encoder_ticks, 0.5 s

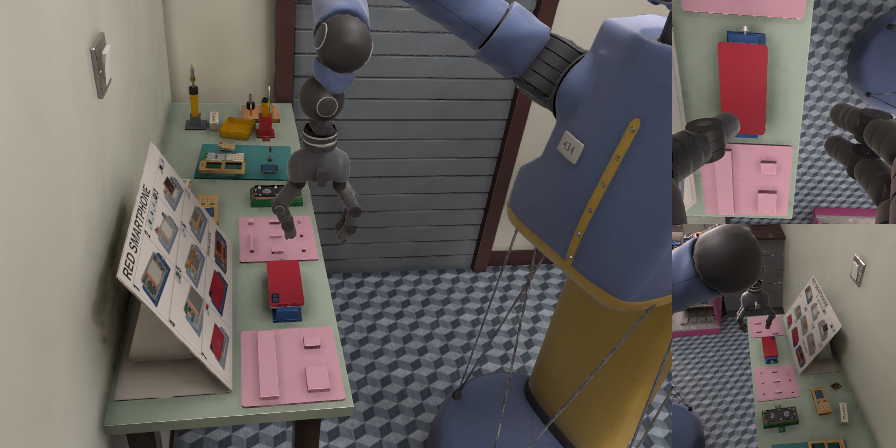R joints 123 34 -117 121 -70 20 8, 644 -138 162, -2 0 -100, -97 25 1, 74, tips 0 -49 177, 15 47 178, -15 47 178. Torso joints 586. Camera 998 709 800, -35 -75 -56, -92 38 7
3451,2430,715,3420,1252,2280,2141,74,0,-49,177,15,47,178,-15,47,178,586

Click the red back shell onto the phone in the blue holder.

3453,2432,719,3427,1250,2284,2146,75,0,-49,177,15,48,178,-15,48,178,586
